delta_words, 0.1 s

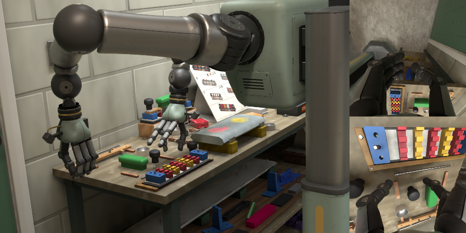R -39 524 1653, -16 96 -21, -57 -26 -78, 68, tips 0 -44 145, 23 103 129, 0 42 146, -23 102 129. L -290 456 1277, 0 100 1, -80 0 60, 16, tips 0 18 145, 23 -16 147, 0 -16 147, -23 -16 146. Base. Camera 585, -2 25 97, 100 6 0

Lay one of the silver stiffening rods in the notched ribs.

R right 2 down 21 near 1 tipaway 0 open 1t500499500i500500500m500501500r500500500 L right 0 close 1t500500500i500500500m500500500r500500500 B500500500
